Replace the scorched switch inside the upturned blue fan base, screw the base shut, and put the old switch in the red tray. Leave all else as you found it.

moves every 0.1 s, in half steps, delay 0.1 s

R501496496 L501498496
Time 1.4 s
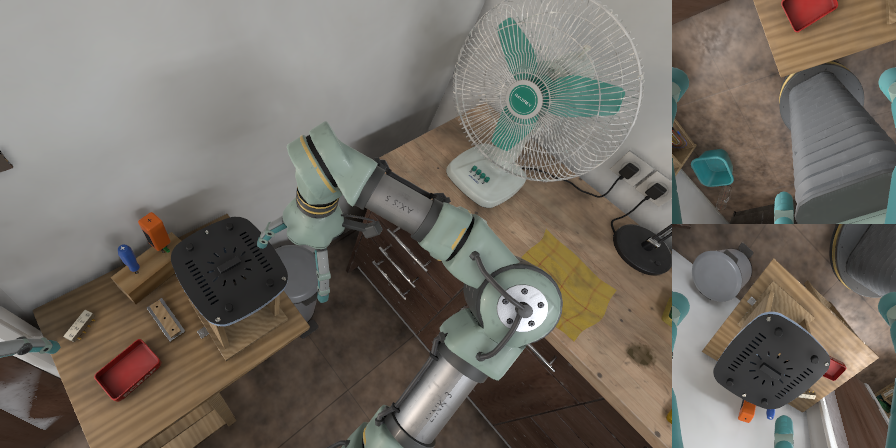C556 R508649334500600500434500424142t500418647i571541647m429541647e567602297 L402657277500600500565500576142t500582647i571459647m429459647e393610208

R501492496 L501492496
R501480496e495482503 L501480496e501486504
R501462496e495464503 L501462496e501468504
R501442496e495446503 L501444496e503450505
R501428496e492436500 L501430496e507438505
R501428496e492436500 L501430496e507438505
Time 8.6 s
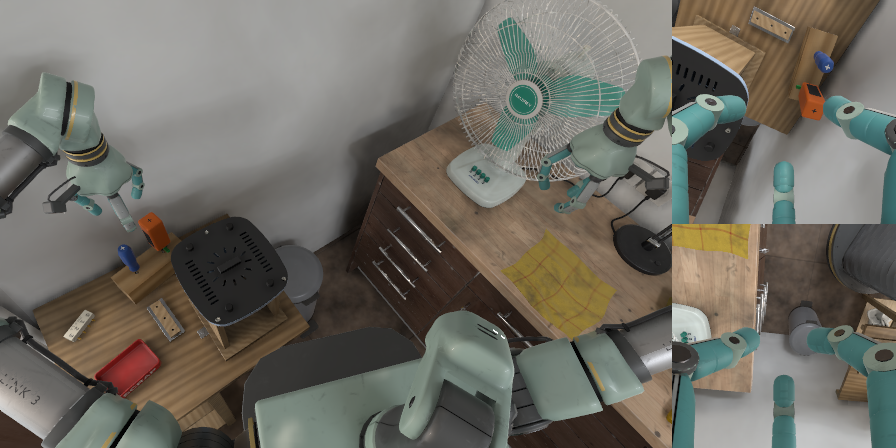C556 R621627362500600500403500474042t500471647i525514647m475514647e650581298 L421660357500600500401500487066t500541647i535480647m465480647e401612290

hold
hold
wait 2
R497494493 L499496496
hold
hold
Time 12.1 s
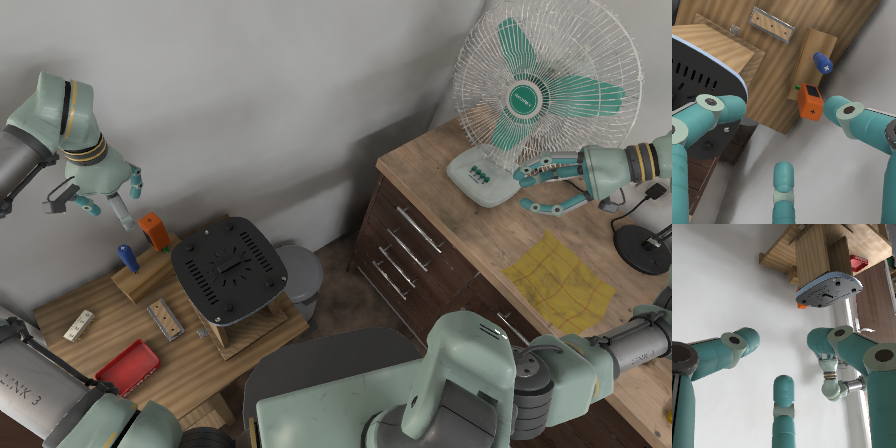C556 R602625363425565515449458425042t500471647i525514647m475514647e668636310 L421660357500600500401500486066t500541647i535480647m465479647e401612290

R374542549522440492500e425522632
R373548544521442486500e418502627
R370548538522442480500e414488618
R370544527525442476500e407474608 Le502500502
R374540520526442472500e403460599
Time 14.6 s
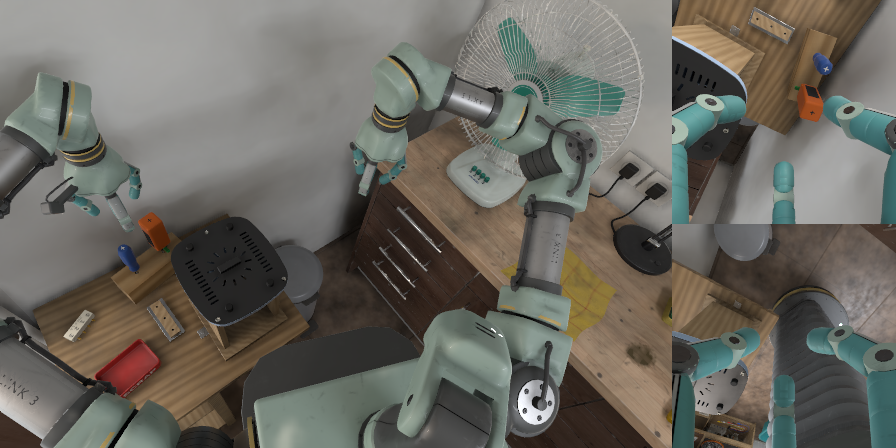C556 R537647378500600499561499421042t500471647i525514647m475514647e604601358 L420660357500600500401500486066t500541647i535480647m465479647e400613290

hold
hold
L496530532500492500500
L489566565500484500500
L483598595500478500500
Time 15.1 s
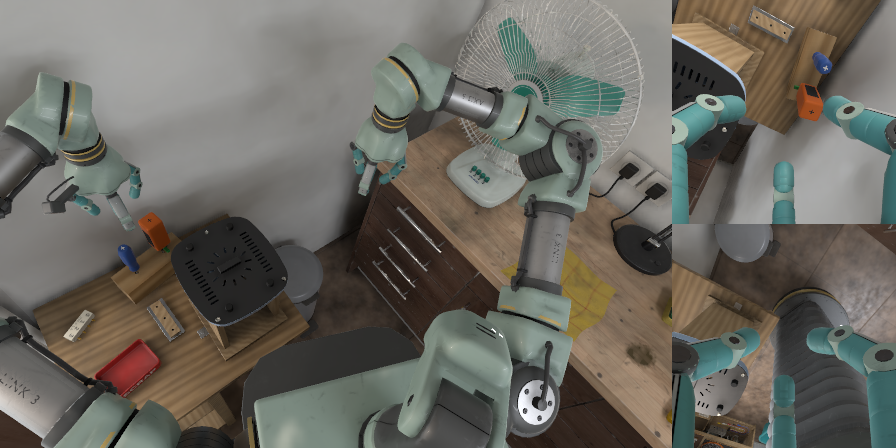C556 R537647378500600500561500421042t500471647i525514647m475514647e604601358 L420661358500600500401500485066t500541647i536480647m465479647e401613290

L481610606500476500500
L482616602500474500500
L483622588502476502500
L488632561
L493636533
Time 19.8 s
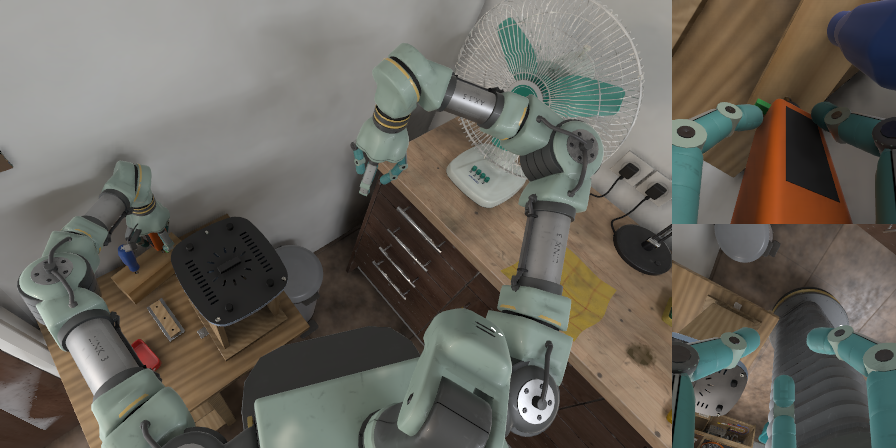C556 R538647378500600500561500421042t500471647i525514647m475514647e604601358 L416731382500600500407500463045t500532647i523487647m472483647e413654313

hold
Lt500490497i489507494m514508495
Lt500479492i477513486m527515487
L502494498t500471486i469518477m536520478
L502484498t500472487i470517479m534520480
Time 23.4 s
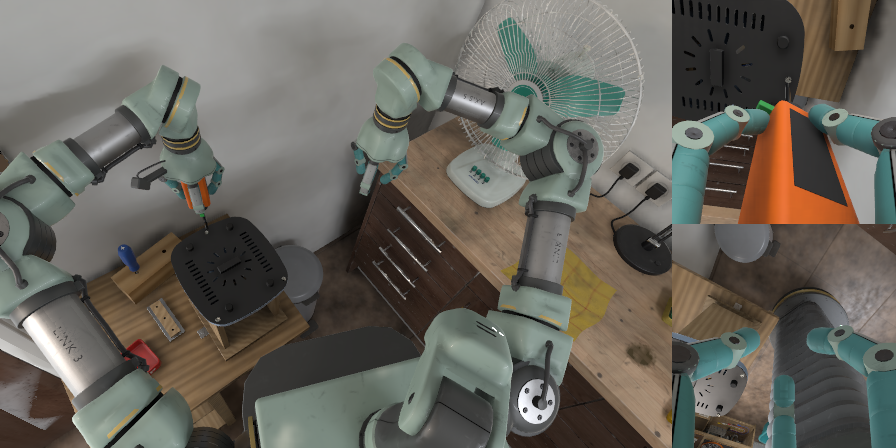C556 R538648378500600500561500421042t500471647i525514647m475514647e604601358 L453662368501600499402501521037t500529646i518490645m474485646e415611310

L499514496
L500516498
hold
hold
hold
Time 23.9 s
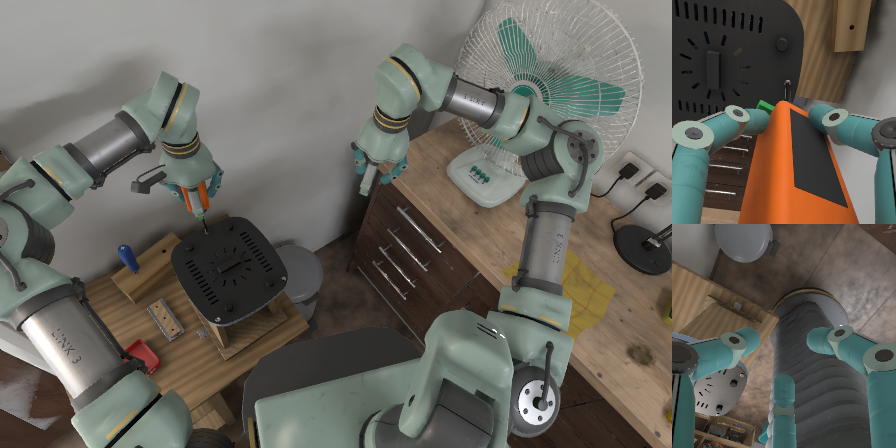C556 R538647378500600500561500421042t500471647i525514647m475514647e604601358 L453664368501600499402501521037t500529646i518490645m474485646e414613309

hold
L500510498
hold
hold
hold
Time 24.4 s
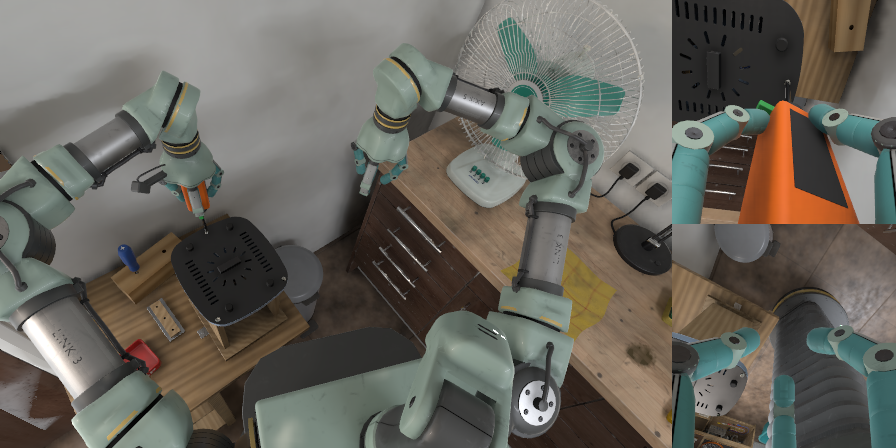C556 R538647378500600500561500421042t500471647i525514647m475514647e604602358 L453664368501600499402501521037t500529646i518490645m474485646e414613310

hold
L500510498
hold
L500512498498500500500
L500512498t500473487i472514481m530525480
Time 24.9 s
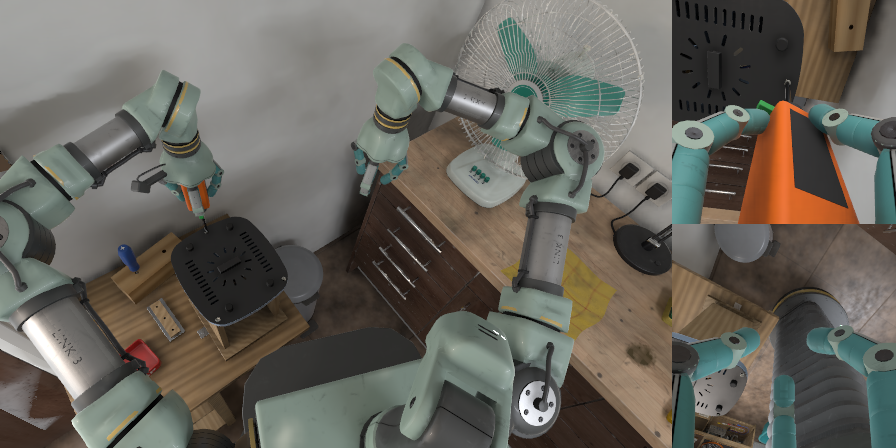C556 R538647378500600500561500421042t500471647i525514647m475514647e604602358 L453663368501600499402501521037t500529646i518490645m474485646e415612310

hold
hold
hold
hold
hold
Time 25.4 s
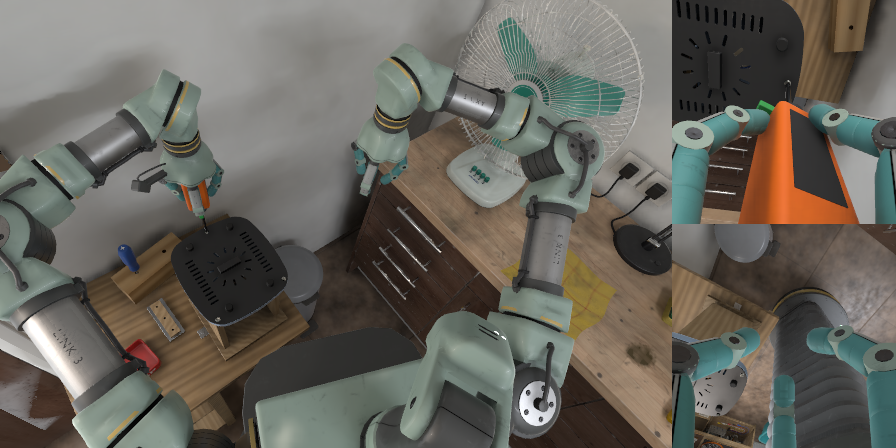C556 R538647378500600500561500421042t500471647i525514647m475514647e604602358 L453663368500600499402501521037t500529646i518490645m474485646e415612310

hold
hold
hold
hold
hold
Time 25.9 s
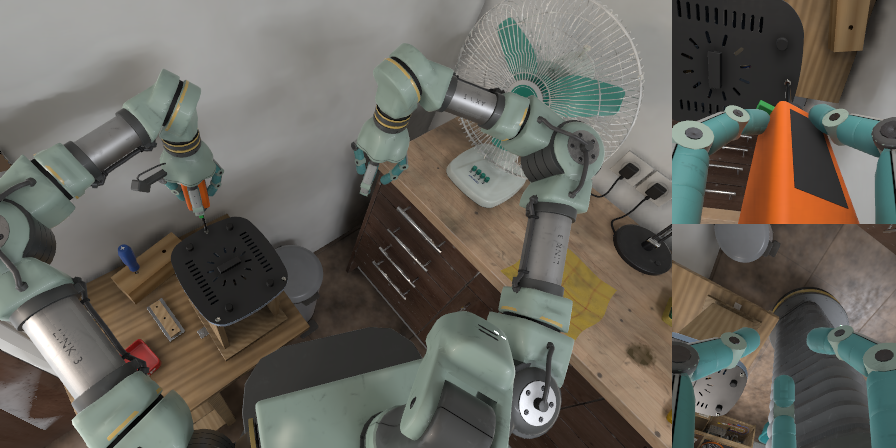C556 R538647378500600500561500421042t500471647i525514647m475514647e604602358 L453663368500600499402501521037t500529646i518490645m474485646e415612310

Lt500474488i471517479m533519480
hold
hold
hold
hold
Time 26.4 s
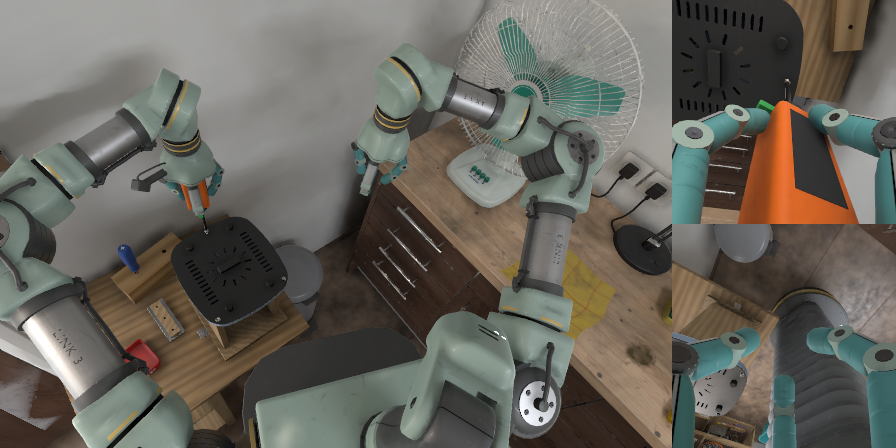C556 R538647378500600500561500421042t500471647i525514647m475514647e604602358 L453663368500600499402501521037t500529645i518490645m475485646e415612310

hold
hold
hold
hold
hold
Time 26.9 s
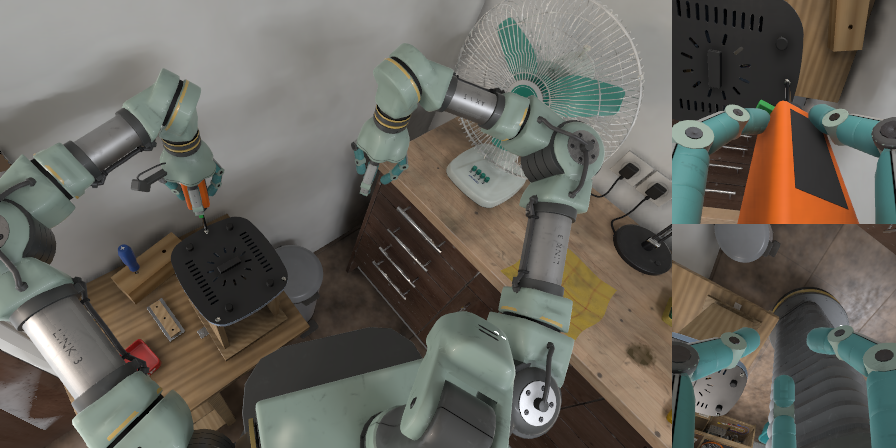C556 R538647378500600500561500421042t500471647i525514647m475514647e604602358 L453663368501600500402501521037t500529645i518490645m475485646e415612310

hold
hold
hold
hold
hold
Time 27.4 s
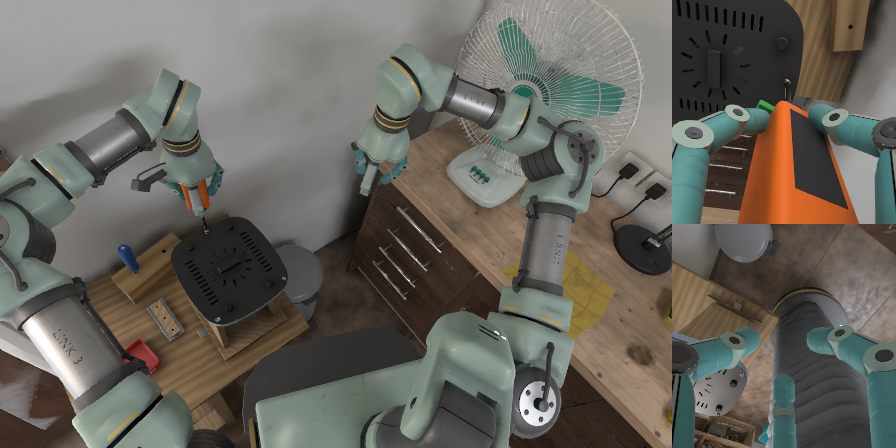C556 R538647378500600500561500421042t500471647i525514647m475514647e604602358 L453663368501600500402501521037t500529645i518490645m475485646e415612310

hold
hold
hold
L500510498
L502504498
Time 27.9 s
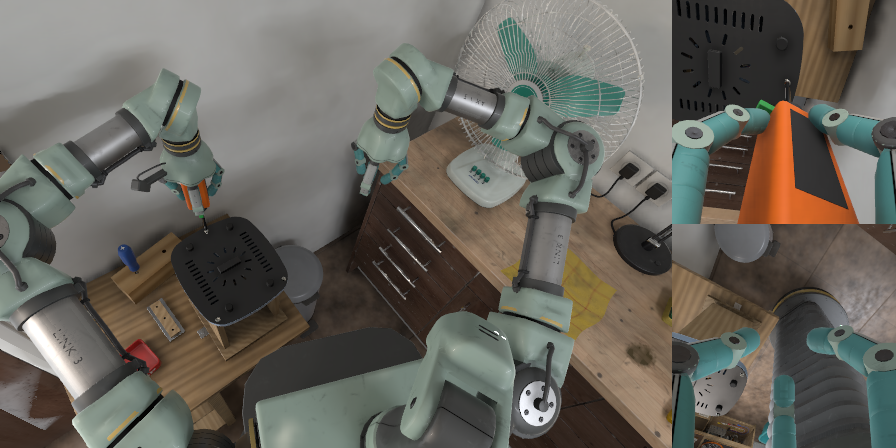C556 R538647378500600500561500421042t500471647i525514647m475514647e604602358 L453663368501600500402501521037t500529645i518490645m475485646e415612310

L502498498
L503494496
L503492496
L503490496
L503484496
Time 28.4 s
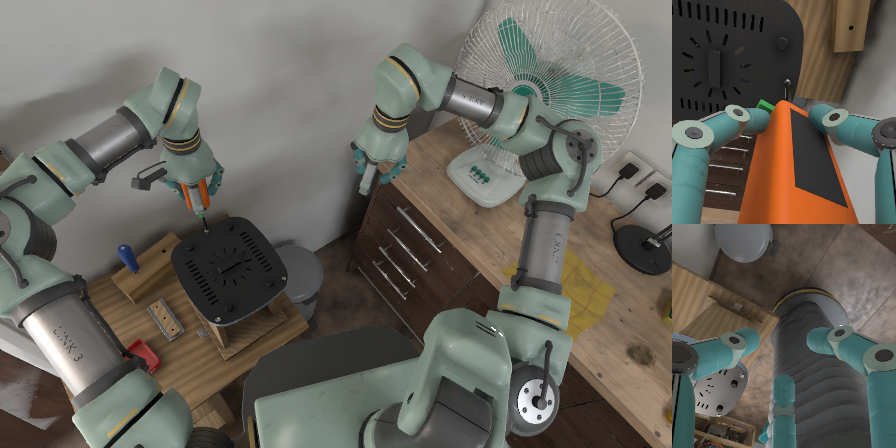C556 R538648378500600500561500421042t500471647i525514647m475514647e604602358 L453662368501600498402501521037t500529646i518490645m475485646e415612310

L505478493
L526466481
L554460466
L592464445
L622476428
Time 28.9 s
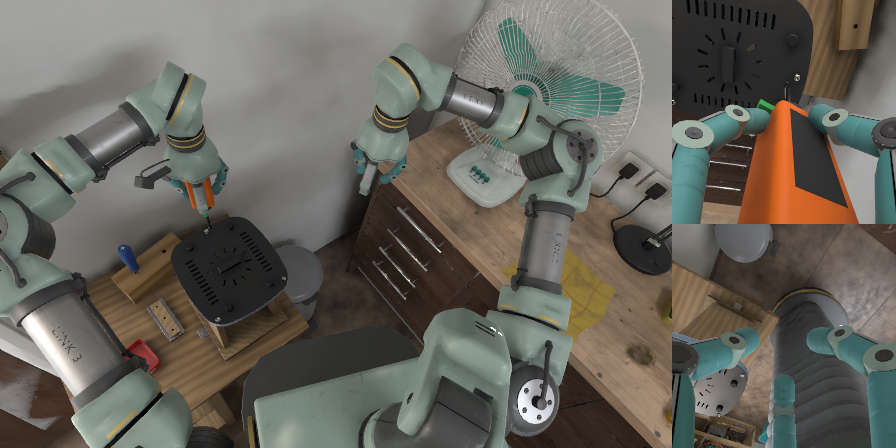C556 R538647378500600500561500421042t500471647i525514647m475514647e604601358 L458658366501600499402501521037t500529645i518490645m475484646e416609310

L643488416
L652494410500500502500
L653496408
L648500411
L618518427500498500500
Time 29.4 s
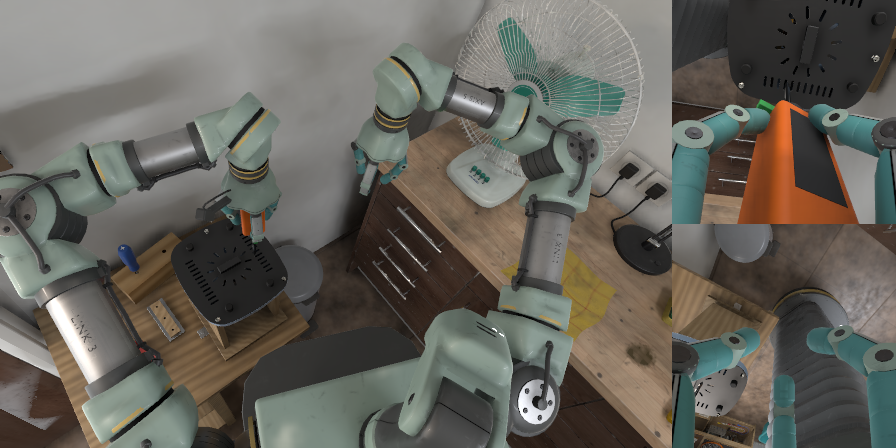C556 R538647378500600500561500421042t500471647i525514647m475514647e604601358 L485656350500600499402500521037t500529645i518490645m475484646e423608316

L583534449
L545532470
hold
hold
hold
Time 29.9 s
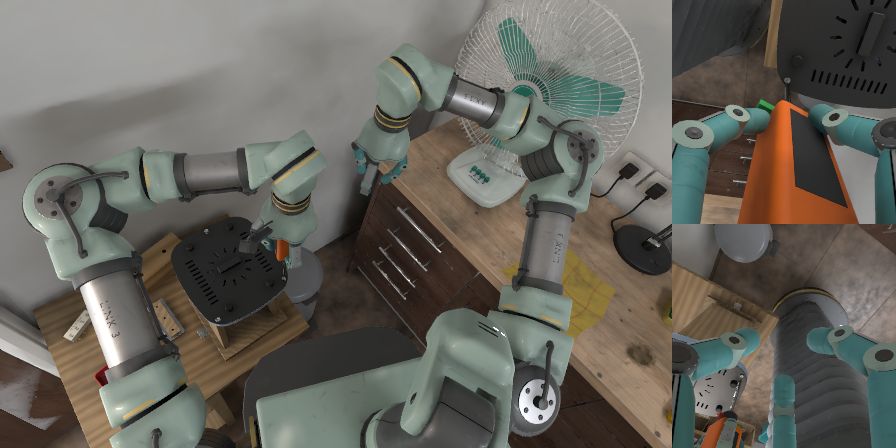C556 R538648378500600500561500421042t500471647i525514647m475514647e604601358 L499661342499600499402500520037t500529645i518490645m475484646e432611323

hold
hold
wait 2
L498498500
hold
hold
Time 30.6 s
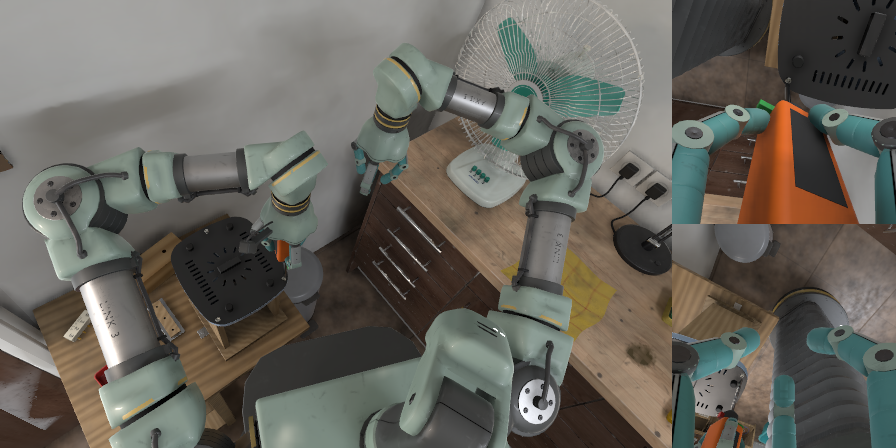C556 R538648378500600500561500421042t500471647i525514647m475514647e604601358 L499661342500600499402500520037t500529645i518490645m475484646e432611324

hold
hold
L499500496
L497504495
L496510497
L496514497
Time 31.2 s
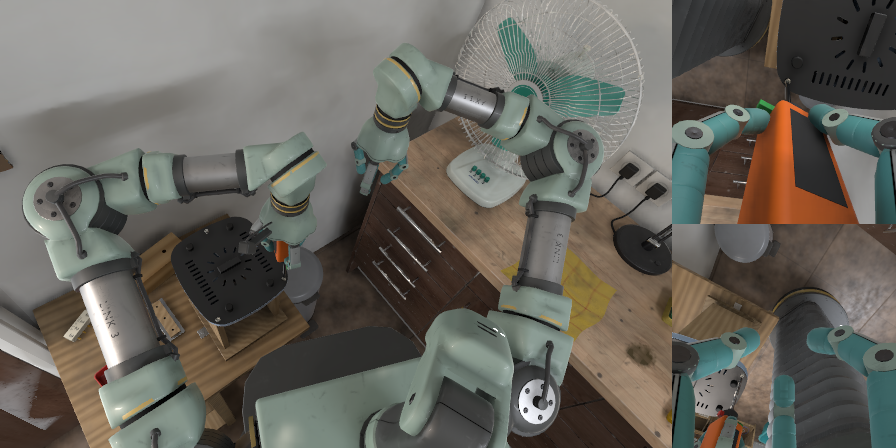C556 R538648378500600500561500421042t500471647i525514647m475514647e604601358 L498662342500600499402500520037t500529645i518490645m475484646e432612324

L498516498
L498516498
L499512496
hold
L498512498
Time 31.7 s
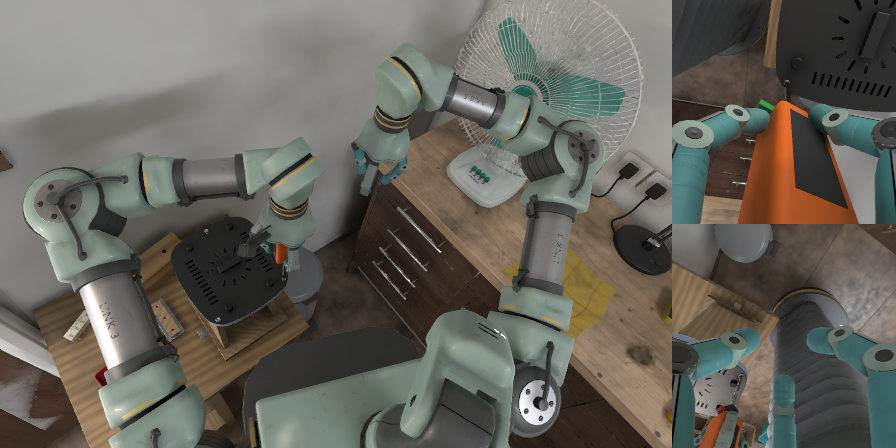C556 R538647378500600500561500421042t500471647i525514647m475514647e604601358 L498664342500600499402500520037t500529645i518490645m475484646e431613324

hold
hold
hold
hold
L498512498
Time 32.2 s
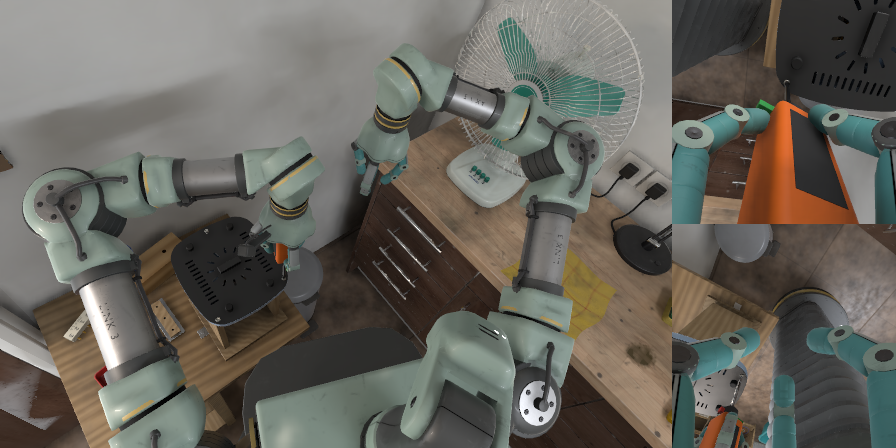C556 R538648378500600500561500421042t500471647i525514647m475514647e604602358 L498664342500600500402500520037t500529645i518490645m475484646e431613324

hold
hold
hold
L498514498
L498514498
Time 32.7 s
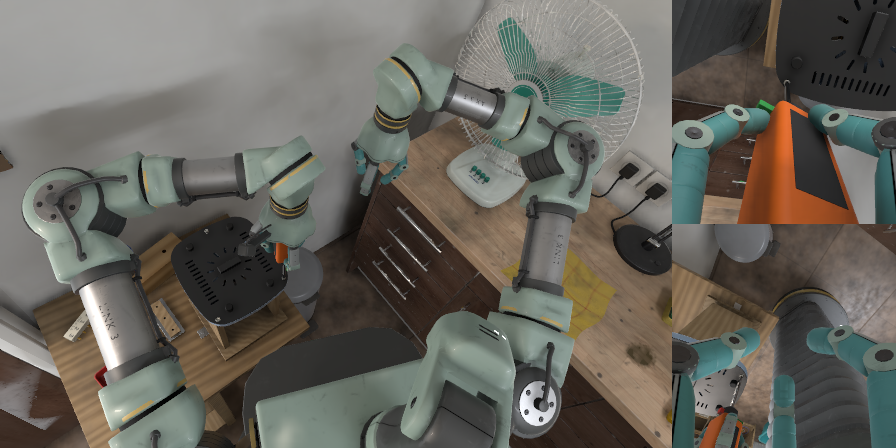C556 R538647378500600500561500421042t500471647i525514647m475514647e604602358 L498663342500600500402500520037t500529645i518490645m475484646e432613324

hold
hold
hold
hold
hold
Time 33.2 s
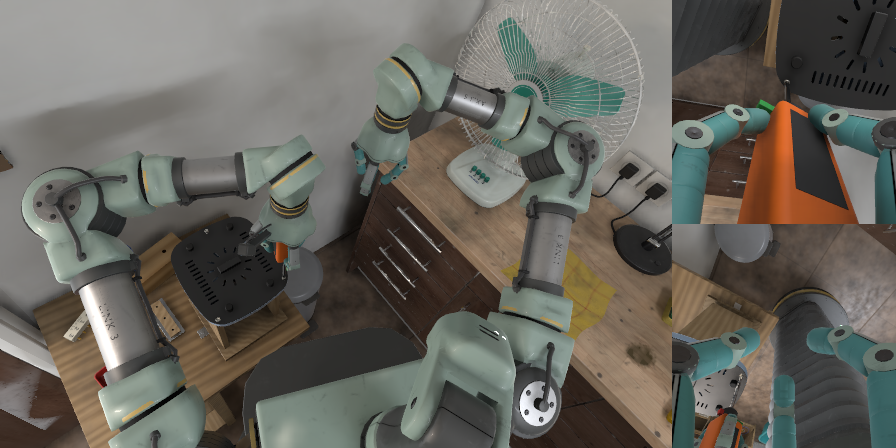C556 R538647378500600500561500421042t500471647i525514647m475514647e604602358 L498663342500600500402500520037t500529645i518490645m475484646e432613324

hold
hold
hold
hold
hold
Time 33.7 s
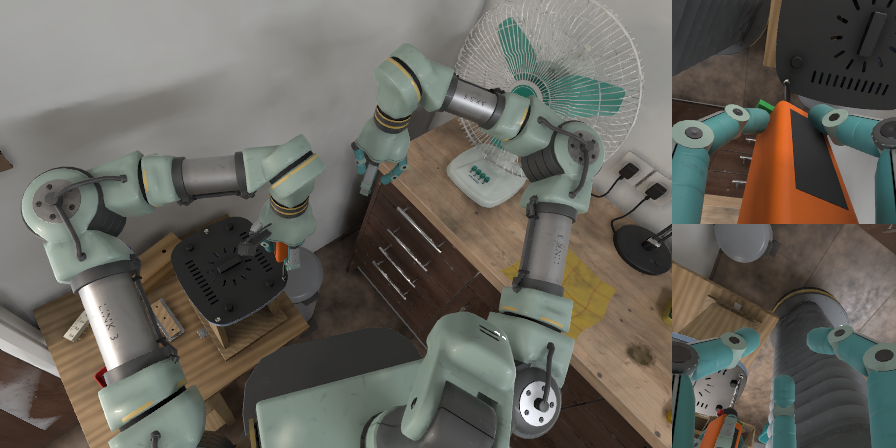C556 R538647378500600500561500421042t500471647i525514647m475514647e604602358 L498662342500600500402500520037t500529645i518490645m475484646e432612324

hold
hold
hold
hold
L498514498
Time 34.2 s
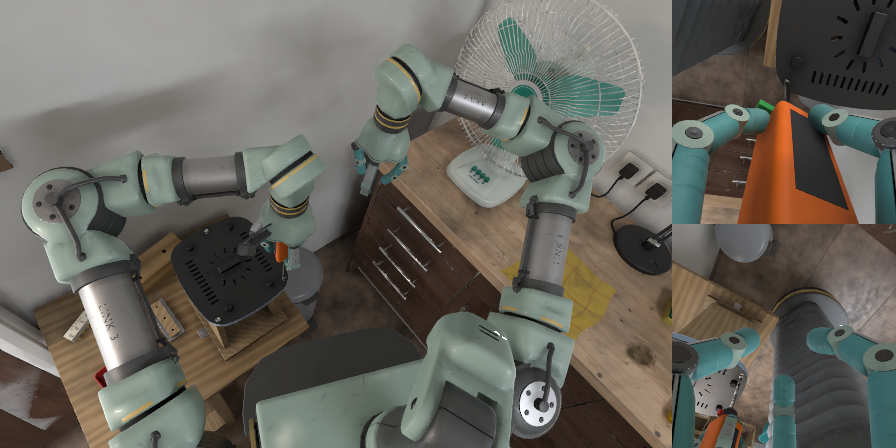C556 R538647378500600500561500421042t500471647i525514647m475514647e604602358 L498662342500600500402500520037t500529645i518490645m475484646e432612324

L498506498
L498500498
L498496498
L499494496
L499492496
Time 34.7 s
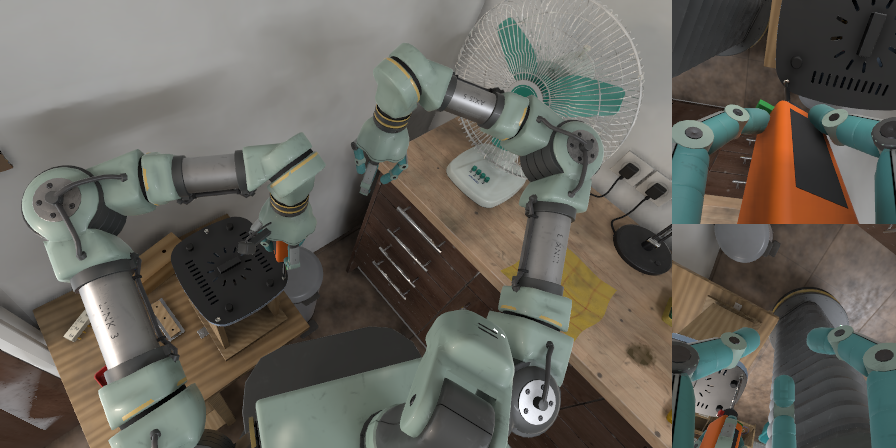C556 R538648378500600500561500421042t500471647i525514647m475514647e604602358 L498662342500600499402500520037t500529645i518490645m475484646e432612324

L499488496
L497480493
L487468485
L469460471
L439466449502500500500
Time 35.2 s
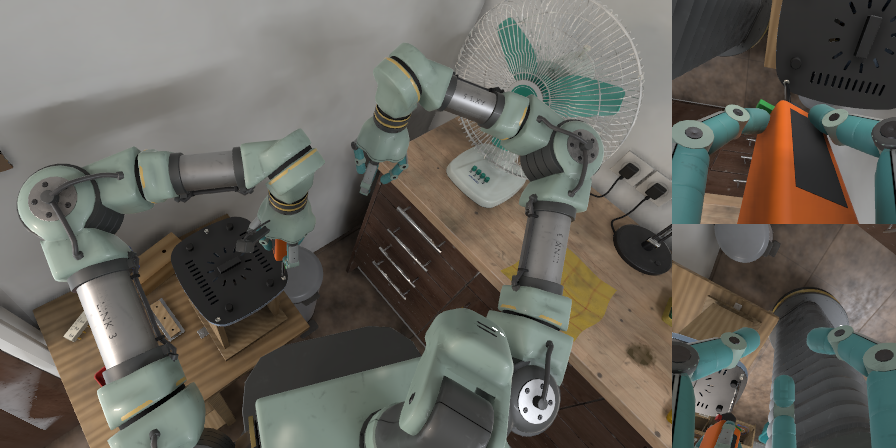C556 R538647378500600500561500421042t500471647i525514647m475514647e604601358 L497660342500600499402500520037t500529645i518490645m475484646e432611323

L414476430
L394488416
L388494409
L386498408500498500500
L393502412
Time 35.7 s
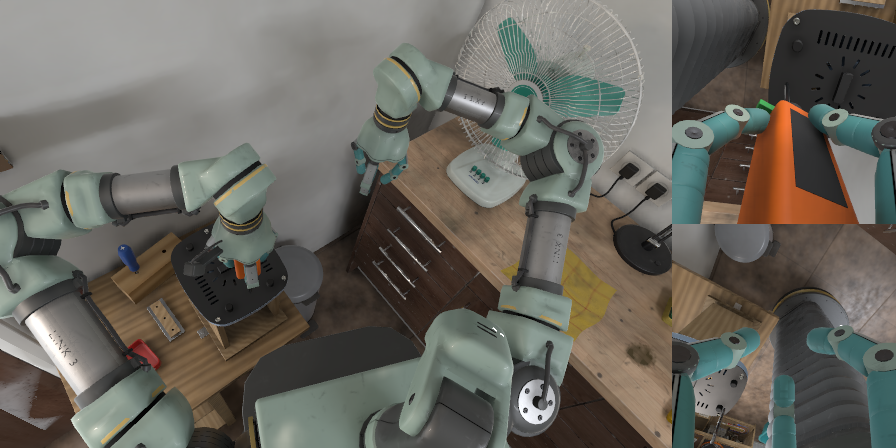C556 R538647378500600500561500421042t500471647i525514647m475514647e604601358 L480656328500600500402500520037t500529645i518490645m475484646e416609310

L419518433
L452532456
L480532480
hold
hold
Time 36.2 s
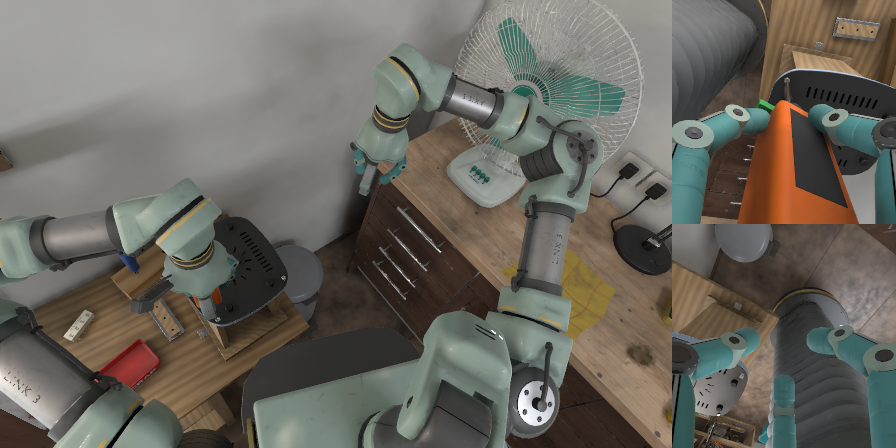C556 R537647378500600500561500421042t500471647i525514647m475514647e604601358 L467661318500600500402500519037t500529645i518490645m475484646e403614295

hold
L503496496
hold
hold
hold
